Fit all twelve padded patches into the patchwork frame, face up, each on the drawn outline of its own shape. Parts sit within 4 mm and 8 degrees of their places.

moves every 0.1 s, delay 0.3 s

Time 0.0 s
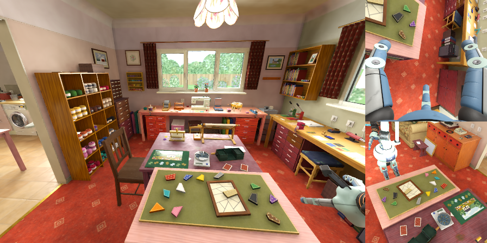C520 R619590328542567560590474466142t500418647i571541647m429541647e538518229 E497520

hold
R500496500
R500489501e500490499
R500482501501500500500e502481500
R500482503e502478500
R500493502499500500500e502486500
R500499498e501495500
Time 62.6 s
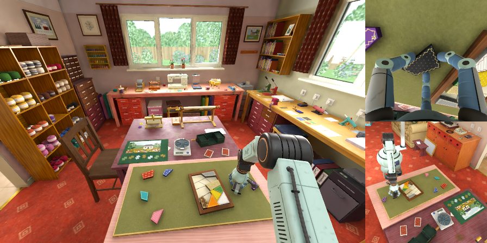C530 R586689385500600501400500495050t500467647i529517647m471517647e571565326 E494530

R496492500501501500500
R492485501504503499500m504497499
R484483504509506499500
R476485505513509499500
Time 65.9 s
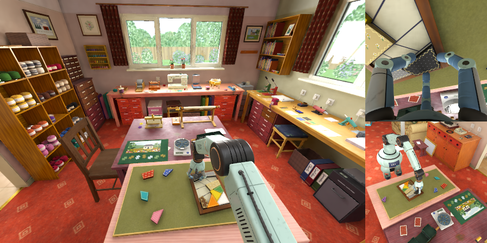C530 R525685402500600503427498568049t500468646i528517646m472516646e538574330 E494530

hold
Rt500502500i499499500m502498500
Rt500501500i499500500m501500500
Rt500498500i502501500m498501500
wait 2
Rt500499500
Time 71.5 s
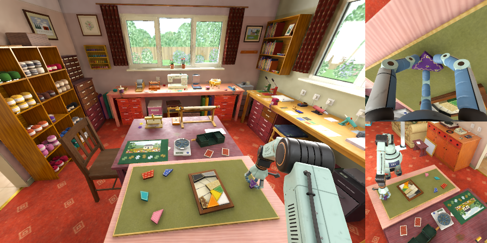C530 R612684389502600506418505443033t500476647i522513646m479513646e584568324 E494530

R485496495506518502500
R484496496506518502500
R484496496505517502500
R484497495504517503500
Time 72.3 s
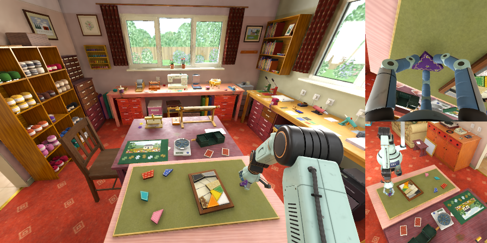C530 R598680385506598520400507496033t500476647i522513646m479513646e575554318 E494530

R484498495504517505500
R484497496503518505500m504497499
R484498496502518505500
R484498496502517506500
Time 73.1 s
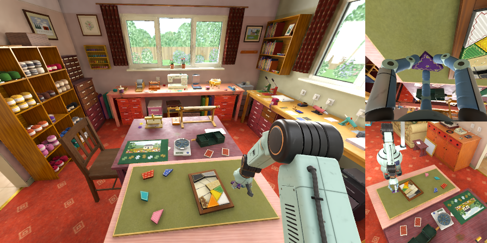C530 R584678382506596527413492549033t500476646i521513646m478513647e568548315 E494530

R484498496501518506500
R484498496501517506500
R483499496501517506500
R484499496500518506500
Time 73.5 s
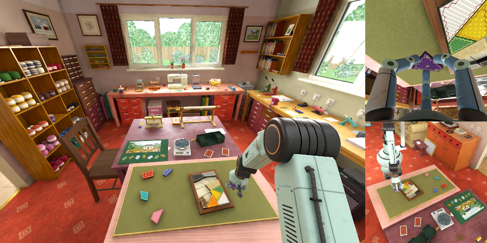C530 R577677380505596527430483570033t500476646i521513646m478513647e564546315 E494530

R484499496500518506500
R484499496500517506500
R484499496499518507500
R484499497499518506500
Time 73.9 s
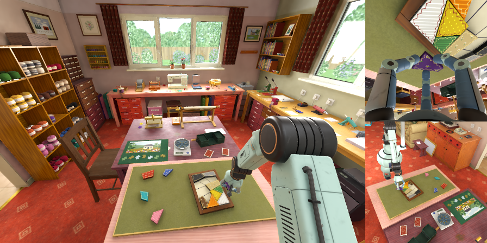C530 R570677378503596527454477586033t500476646i521513646m478513647e561545314 E494530

R484500497498517506500
R484500496498517506500
R484500496497518505500
R484500496497518505500
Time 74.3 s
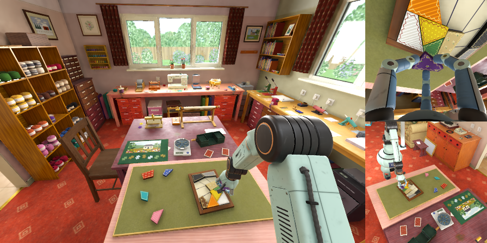C530 R563676377501597526477475594033t500476646i521513646m478513647e558544313 E494530

R484500496496518505500
R484500497496517504500
R484501497496517504500t500503499i496499498m504496498
R485501496495518504500
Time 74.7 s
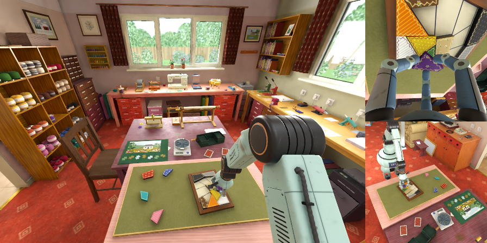C530 R555676375500598522509478597033t500476646i521513646m478513647e554544313 E494530

R485501496494518503500
R484502497494518502500
R484503497494517502500
R484503497494517502500
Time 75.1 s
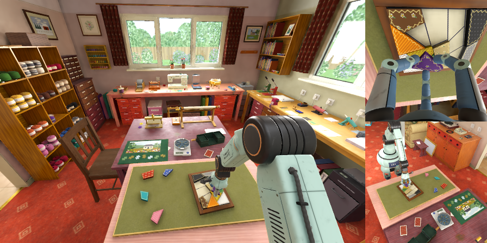C530 R549677373499599515536486592033t500476647i521513646m478512647e551544313 E494530

R486504497494517501500
R487507497495515500500
R491511498496510500500
R495511499498505500500
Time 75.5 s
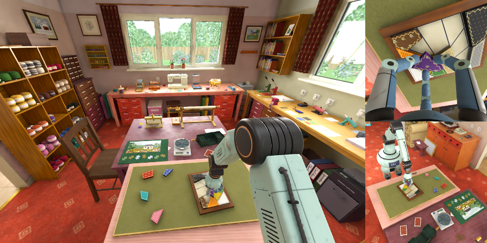C530 R541678371499600507560495580033t500476647i521513646m478512647e547547315 E494530

R498507499i497498500m505498499
R500504499
hold
hold
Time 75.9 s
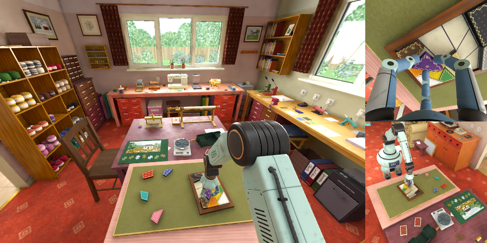C530 R537682370500600501572500569033t500476647i521513646m478512647e545550318 E494530

hold
R498493500501501500500
R495487499503501500500
R487487496508500501500
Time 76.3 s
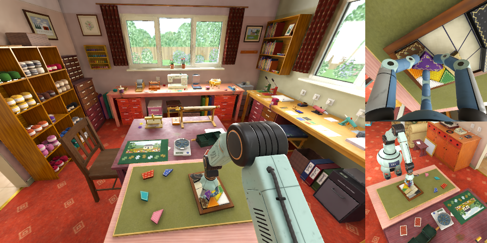C530 R537683370500600501572500570033t500476647i521513647m478513647e544551318 E494530

R478490494512499502500
R468495492511500503500
R460501490508500503500
R456507490502500501500
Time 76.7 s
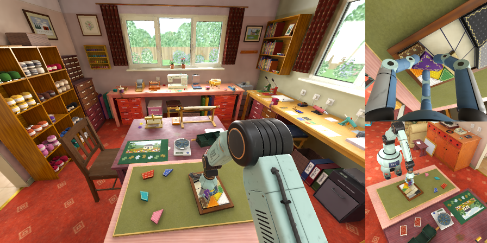C530 R534679370499600507572496569033t500476647i521513647m478513647e543547315 E494530

R458512491495500499500
R465516494490500497500
R473518495488500496500
R483519497491500497500
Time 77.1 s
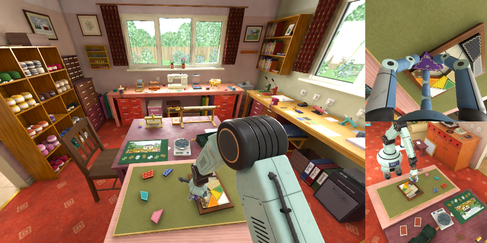C530 R518679366496598518572490568033t500476647i521513647m478513647e535544311 E494530

R493518499495500499500
R498512499
R500506499
R500502500
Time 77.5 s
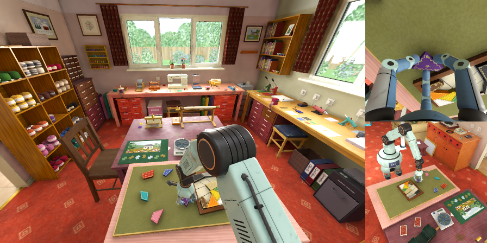C530 R506685363501600504572496569033t500476647i521513647m478513647e526553315 E494530

hold
hold
Rt500502499i497498498m504498498
Rt500501500i499499500m501499500
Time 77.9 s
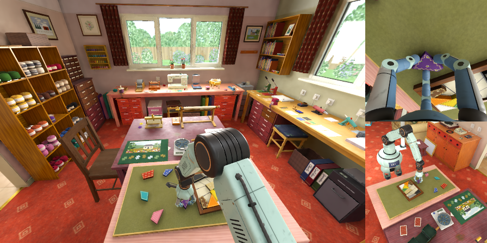C530 R505690363501600502572498569034t500476647i522513647m478513647e525556317 E494530

Rt500499500i501501500m499501500
Rt500497500i503502500m497502500
Rt500495500i505503500m496503500
Rt500485500i513507500m488507500
Ri511506500
Ri507504500
Rm497501499
hold
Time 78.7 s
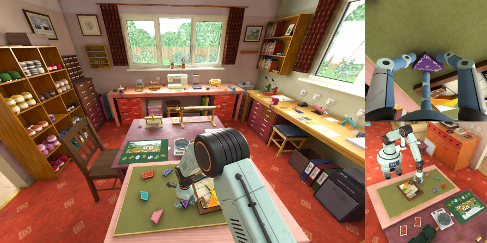C530 R505690363501600502572498569054t500465647i530518647m470518647e525556317 E494530

R501498500
R501491500
R503483500499500500500
R513475498497500499500
R524470496495500499500
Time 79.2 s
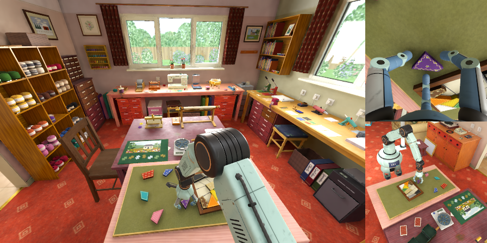C530 R505690363501600502572498569064t500460647i534520647m465520646e525556317 E494530

R534474494492500499500
R542482493490500498500
R546491493489500498500
R545499493489500498500
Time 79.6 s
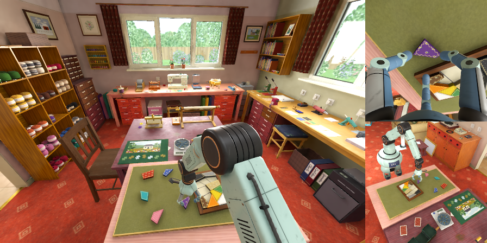C530 R511679362502600498572500569064t500460647i534520647m465520646e530549313 E494530

R543511493490500497500
R536520495492500498500
R521524497495500499500
R508522498498500499500
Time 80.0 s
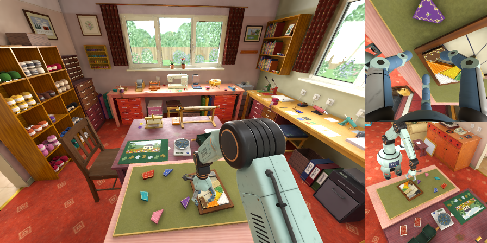C530 R528674359504599485572508569064t500460647i534520647m465520646e540547315 E494530

R501514499
R499507500
hold
R498500499
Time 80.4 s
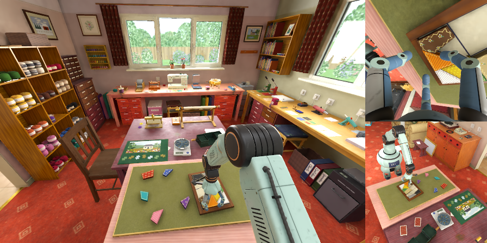C530 R541684356506597475572513568064t500460647i534520647m465520646e544554321 E494530

R497500498
R498500498
R499500499
hold
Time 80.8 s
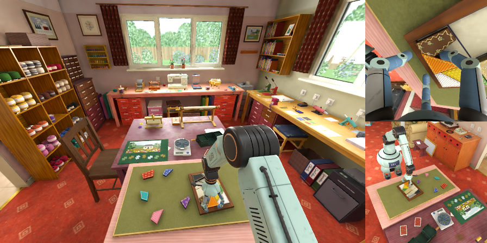C530 R540685356506597475572513568064t500460647i534520647m465520646e543555321 E494530

R501499501
R502497501
R502490501
R501484501
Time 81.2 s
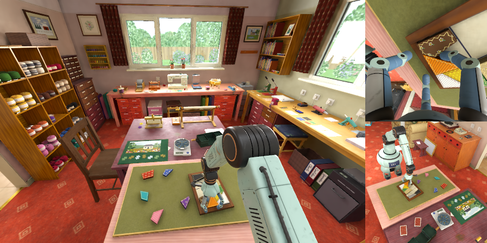C530 R540685356506597475572513568064t500460647i534520647m465520646e543555321 E494530

R500488500
hold
R500500500
hold
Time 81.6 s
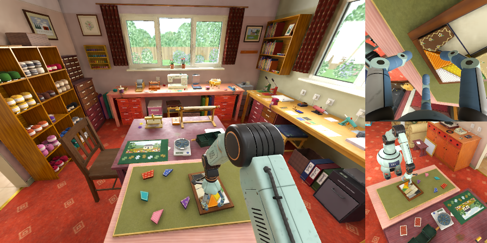C530 R540681357506597475572513568064t500460647i534520647m465520646e544553320 E494530

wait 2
R500499500
R500492501
R501484503501500500500
R504479511506500498500
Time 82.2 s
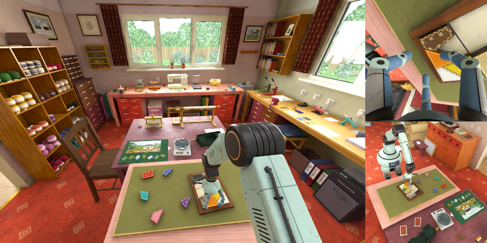C530 R540680356506597475572513568064t500460647i534520647m465520646e544552319 E494530

R507479519511499497500
R509485525514499496500
R510494527515499496500
R510502528516499496500
